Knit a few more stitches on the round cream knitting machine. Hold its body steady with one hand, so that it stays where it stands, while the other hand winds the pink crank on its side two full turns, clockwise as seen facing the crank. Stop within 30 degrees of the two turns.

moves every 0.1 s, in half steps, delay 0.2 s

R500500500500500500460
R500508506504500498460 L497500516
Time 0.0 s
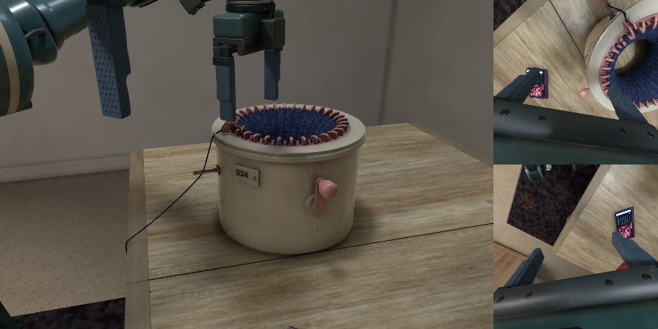C524 R467524311500600500552500586110e419499262 L500545397500600499551501586110e451500454

R502518513508500497460e494500486 L495500539499500499500e476522521
R503530521512500495460e489498479 L491500559e450494525
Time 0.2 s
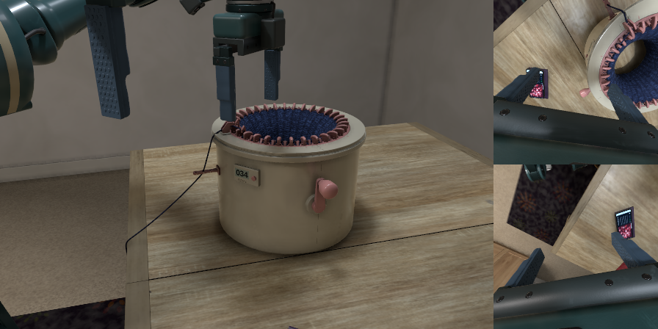C524 R467524311500600501551499586100e419500262 L499545398500600499551500586110e450502455

R501536525517500493460e487502475 L489500573500500497500e431470527
R503540527521500492460e491516474 L486502582500500497500
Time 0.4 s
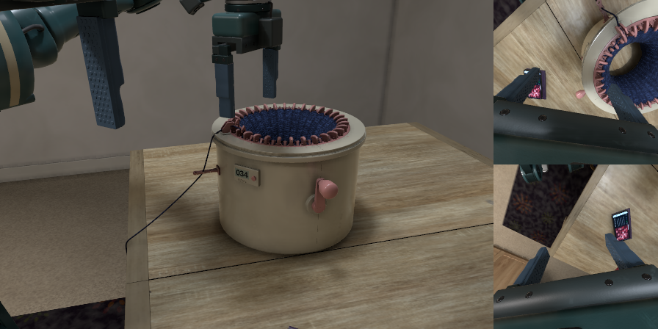C524 R468527313502600505551494586082e418499260 L499545404501600498551501586110e445502458

R505544531524500492460 L485504591498500496500
R503548535524500492460 L484506601
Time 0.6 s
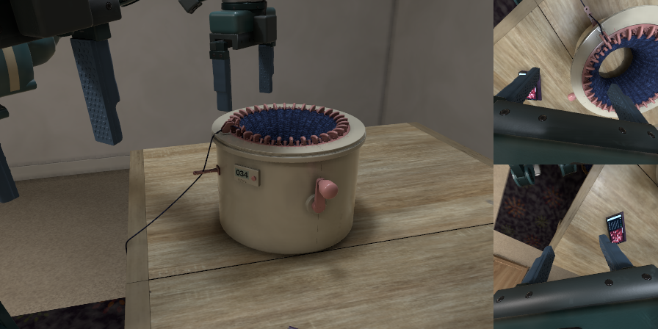C524 R468531316505599513551486585064e417501257 L497545413502600498551501586110e437499460

R503550535525500490460 L482508604500500497500
R505550534525500490460 L483512603500500497500
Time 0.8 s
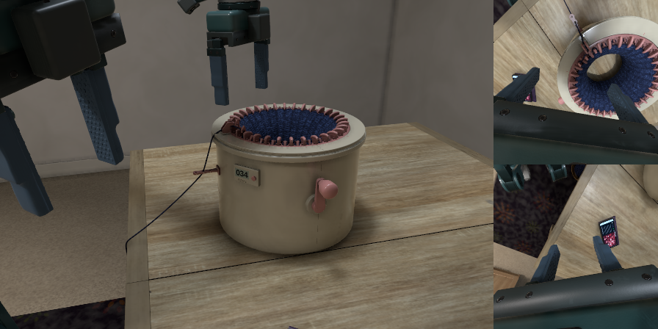C524 R469538321509597524550475583041e417506254 L495546427504600497551501586110e428496462

R505550534525500490464 L484518601498500496500
R505548534524500492500 L486524597
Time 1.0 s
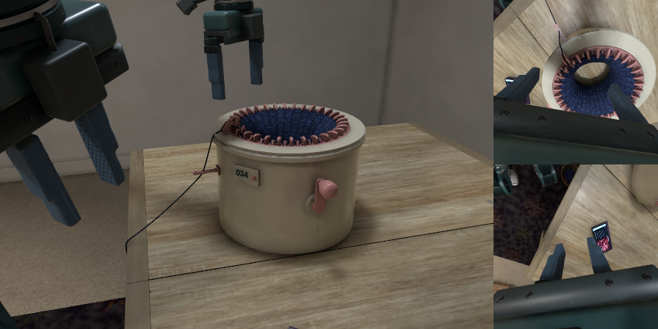C524 R469544324512594533549466580023e416511251 L493548438506600496551500586110e420495463

R503538527519500493500 L489528573500500497500
R502526518514498494500 L494530543
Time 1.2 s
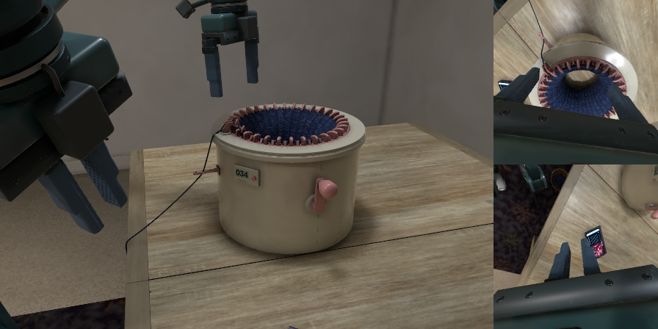C524 R470549328515590540548458577005e416517249 L492550448507600496551500586110e415496464

R500512508 L498520517
R500504503 L499506504500500500500
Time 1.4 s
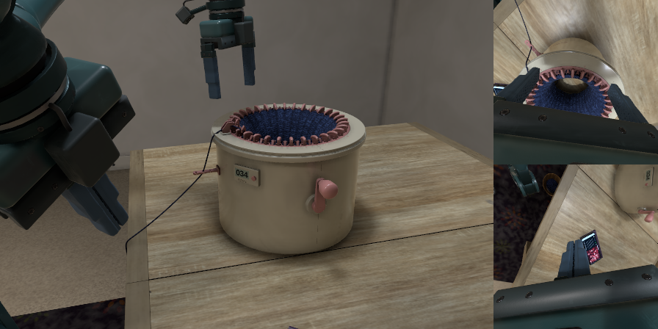C524 R470550329516588544547454575000e416521248 L491553450507600495552500586110e413496464

L500500500
hold
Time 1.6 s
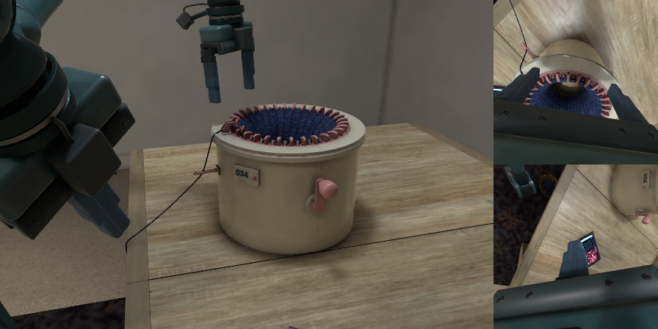C524 R470551330517588544547453575000e415521248 L491554451508600495552500586110e412497464

R500502500 L501504499
R502510507506500500500 L503526500
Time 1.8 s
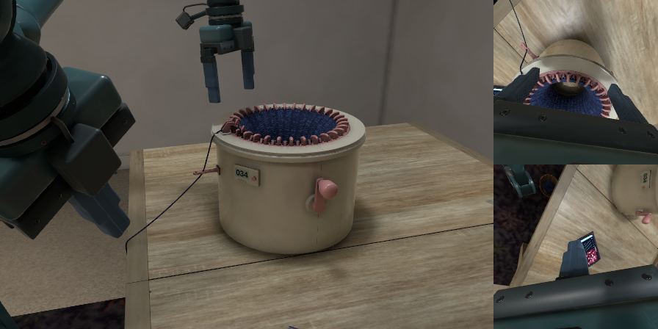C524 R470551330517588544547453575000e415521248 L491554451508600495552500586110e412497464

R502520515511500497500 L504548498500498500500
R504530522515500495500 L504548498
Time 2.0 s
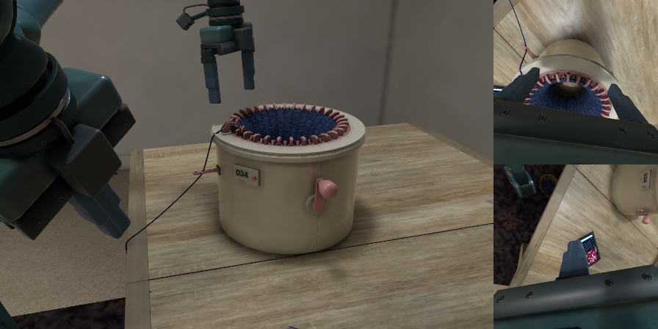C524 R470552330517587546547452574000e415522248 L491556451508600495551500586110e413497464

R504536528519500493500 L501536499
R505538531521500492500 L500530500
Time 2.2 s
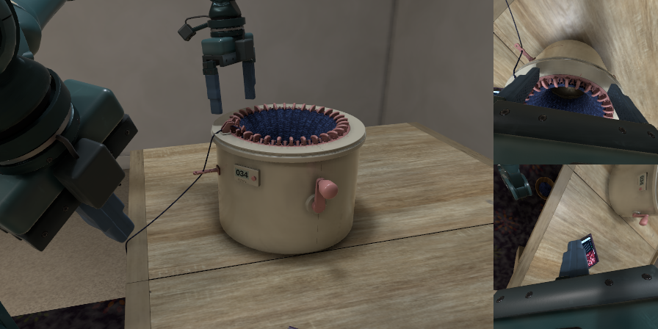C524 R470555333518585550546447572000e415526248 L492562451508600495551500586110e414498465

R506538532521500492500 L499528501
R508538534521500492500 L489526506
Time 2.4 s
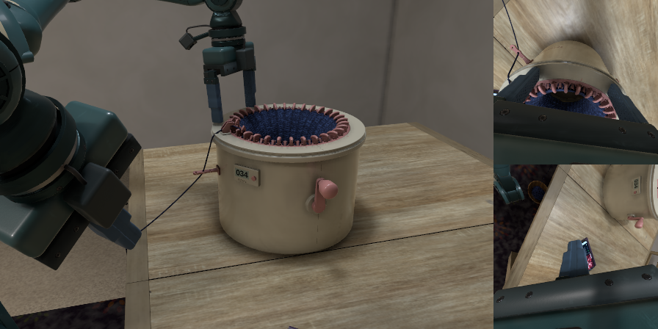C524 R471559336521580557544441567000e414532247 L492564451508600495551500586110e414498465

R509540535521500492500 L482528511501502501500
R508538536521500492500 L482528511503508503500
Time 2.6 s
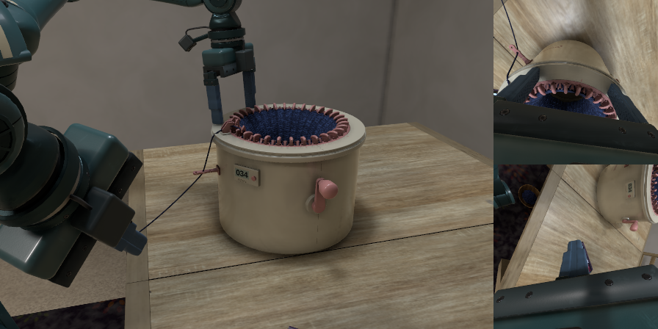C524 R471563339523574563542434563000e413537247 L492564451509599495551500586110e413498465

R509536538521500492500 L491528508502518504500
R511536539521500492500 L495528506502526504500
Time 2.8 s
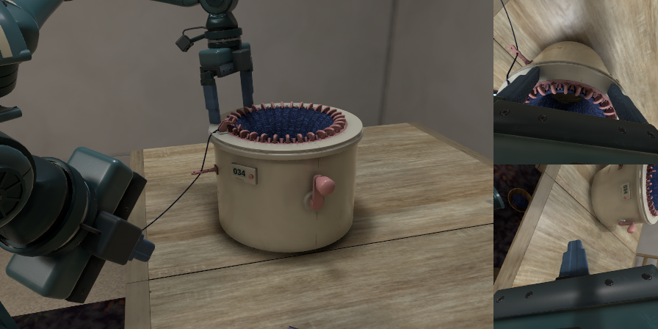C524 R472567343525568568540428557000e412543248 L490564452509599495553499585110e412498465

R511536539521500492500 L496528504500532503500
R511532539521500492500 L496528504501536501500
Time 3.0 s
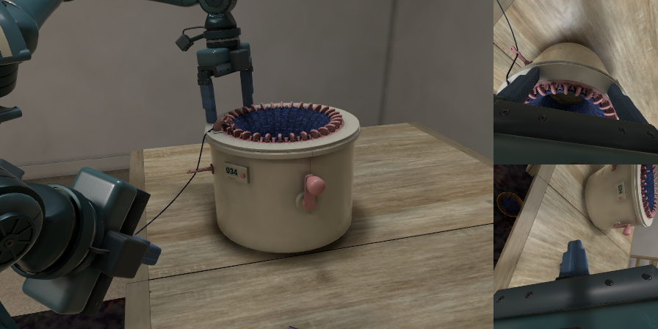C524 R473571346527562574538423551000e411549249 L490564452508600495560499580110e412499465

R511532539521500492500 L497528506501536501500
R512532540519500493500 L497528506502536504500
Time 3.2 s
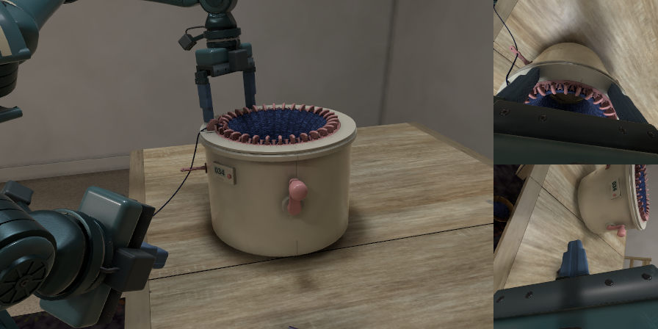C524 R474575351529553579534417543000e410555251 L490564451508599493573499569110e412499465

R511530542519500493500 L497528506502536504500
R512526543521500492500 L497528506501536501500
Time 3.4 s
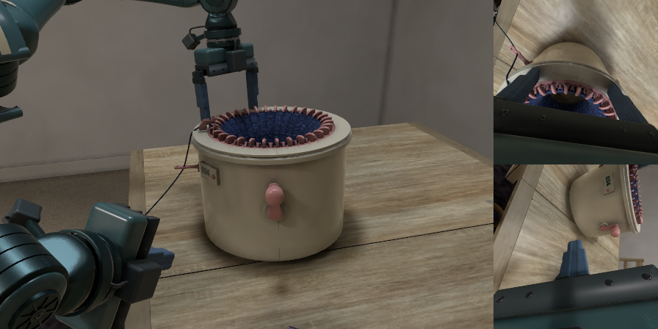C524 R475579356531546583532413537000e408560254 L490564451506600493581499559110e412500465

R515526543521500492500 L496528507501534501500
R517522547521500492500 L499528507501528501500
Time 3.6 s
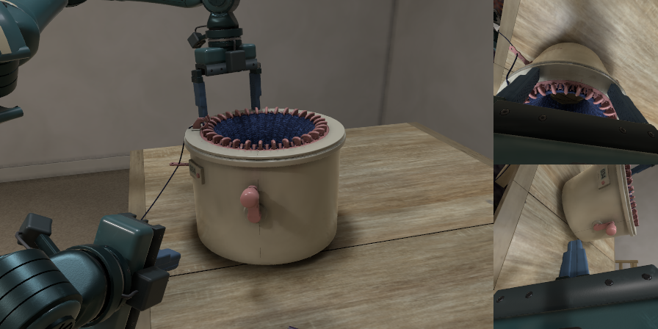C524 R476581359532540586530410531000e407566258 L489564451506600492587499550110e413501466

R518518546519500493500 L502526504500518503500
R515514537515500495500 L504524496500510503500
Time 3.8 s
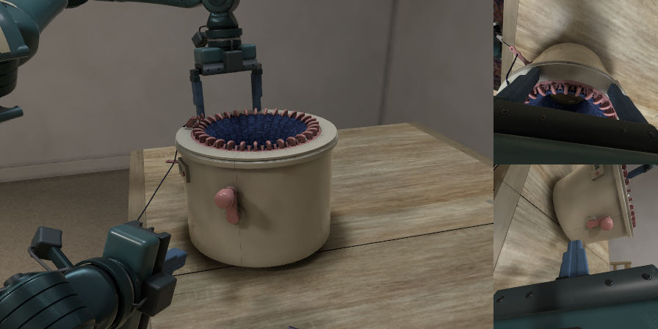C524 R478584365533530589526406522000e406571263 L489564451504600492592499539110e413502466

R510508528511500497500 L505522488
R505504515 L504522493
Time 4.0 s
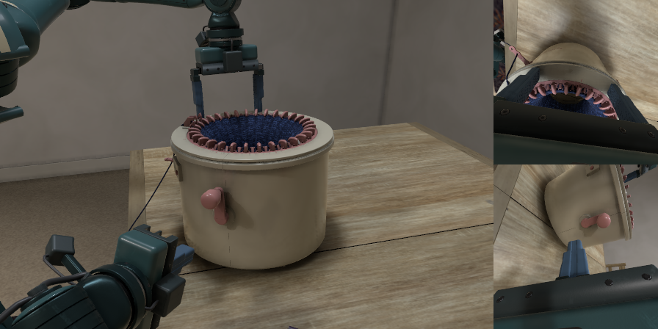C524 R479585368533526591525405518000e405575268 L490564451504600491593500537110e414502466

hold
hold
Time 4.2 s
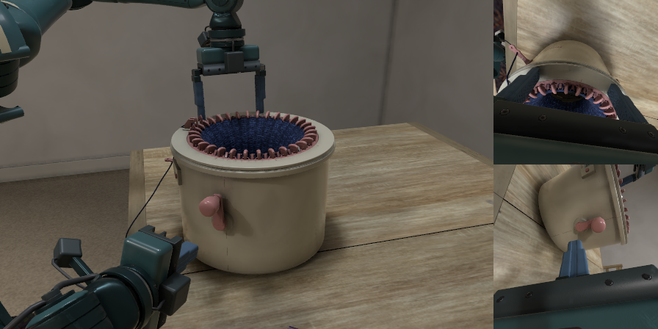C524 R479585369533524591524404516000e404576270 L490564450504600492593500536109e414502466

hold
hold
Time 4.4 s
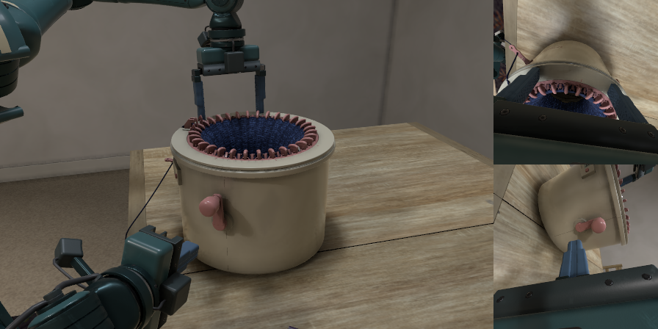C524 R479585369533524591524404516000e404576270 L490564450504600492593499536109e415502466

hold
R504502504
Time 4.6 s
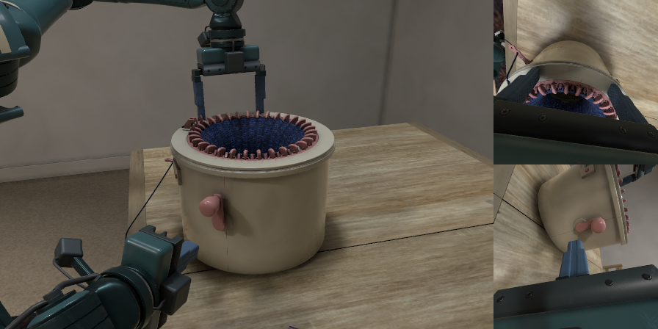C524 R479585369533524591524404516000e404576270 L490564450504600492593499536109e415502466

hold
hold
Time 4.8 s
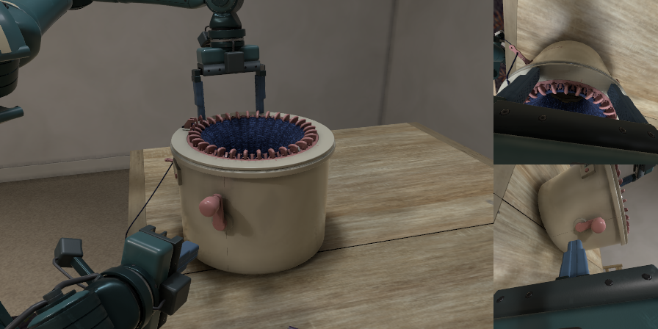C524 R479585369533524591524404516000e405576270 L490564450504600492593499536109e415502466

hold
hold
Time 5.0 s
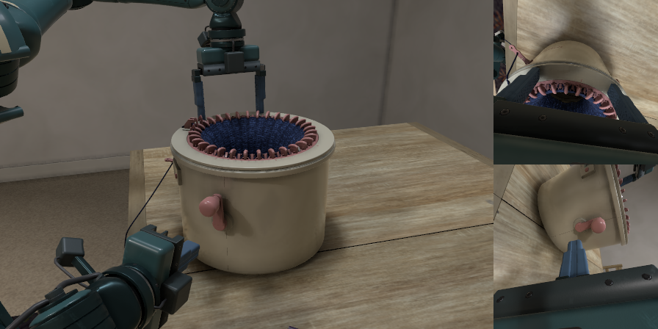C524 R479585369533524591524404516000e405576270 L490564450504600492593499536109e415502466

hold
hold
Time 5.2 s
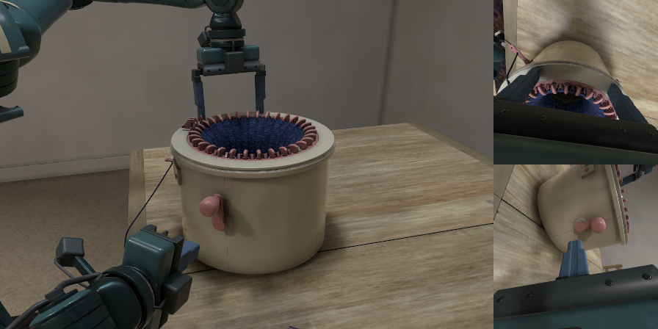C524 R479585369533524591524404516000e405576270 L490564450504600492593499536109e415502466

hold
hold
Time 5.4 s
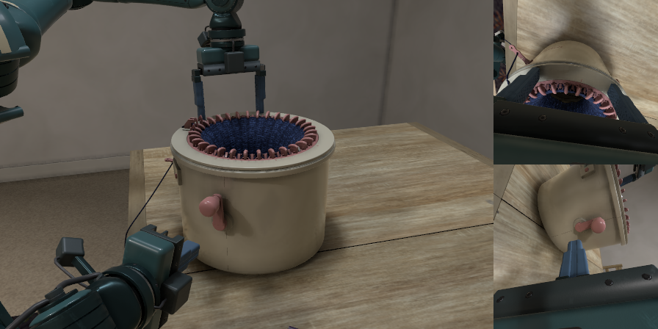C524 R479585369533524591524404516000e405576270 L490564450504600492593499536109e415502466

hold
hold
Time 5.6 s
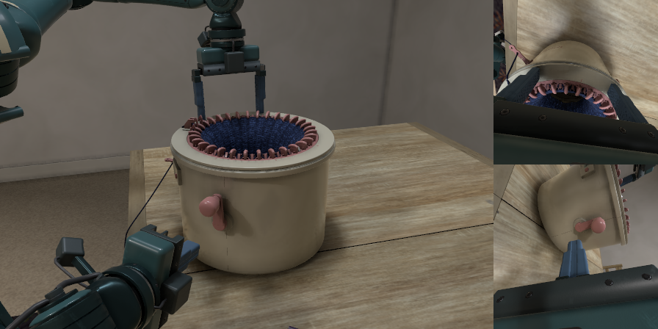C524 R479585369533524591524404516000e405576270 L490564450504600492593499536109e415502466

hold
hold
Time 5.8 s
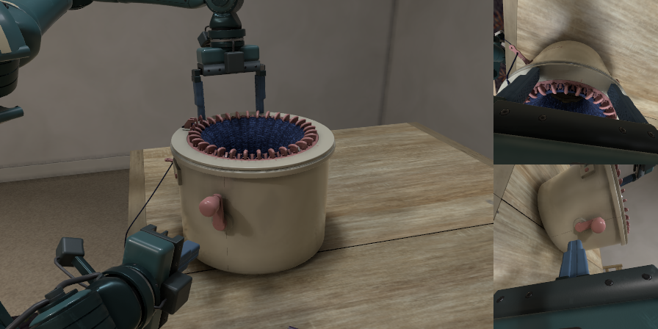C524 R479585369533524591524404516000e405576270 L490564450504600492593499536109e415502466

hold
hold
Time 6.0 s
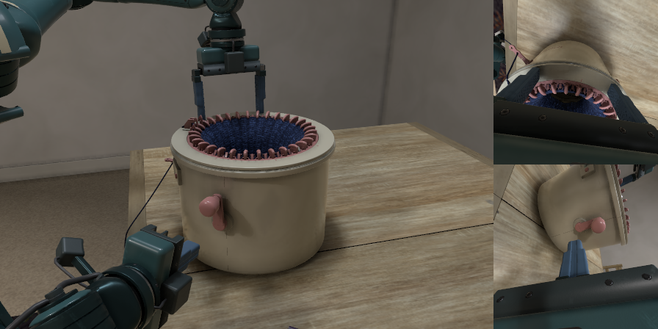C524 R479585369533524591524404516000e405576270 L490564450504600492593499536109e415502466

hold
hold
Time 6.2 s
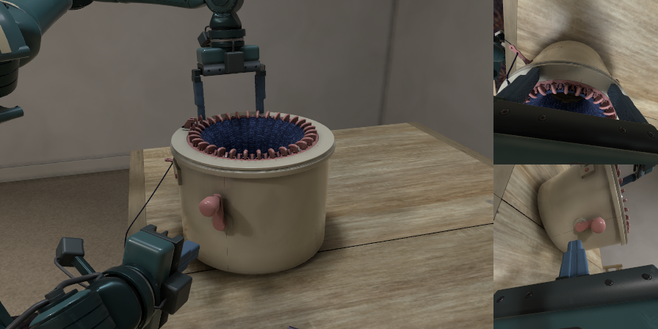C524 R479585369533524591524404516000e405576270 L490564450504600492593499536109e415502466

hold
hold
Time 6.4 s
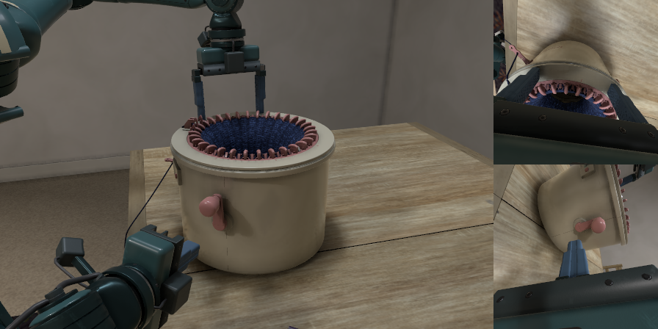C524 R479585369533524591524404516000e405576270 L490564450504600492593499536109e415502466

hold
hold
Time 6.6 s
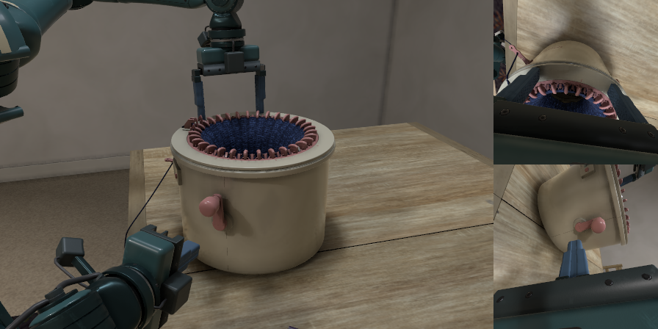C524 R479585369533524591524404516000e405576270 L490564450504600492593499536109e415502466

hold
hold
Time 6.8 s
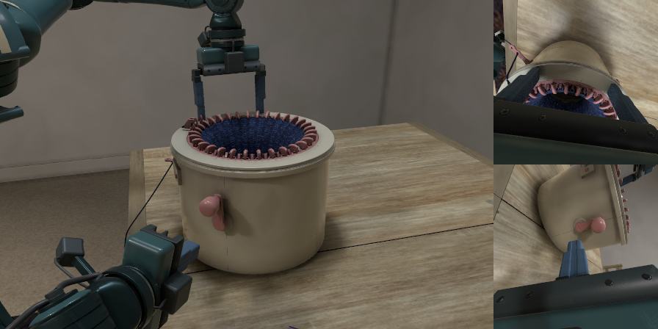C524 R479585369533524591524404516000e405576270 L490564450504600492593499536109e415502466

hold
R488496540501496499500
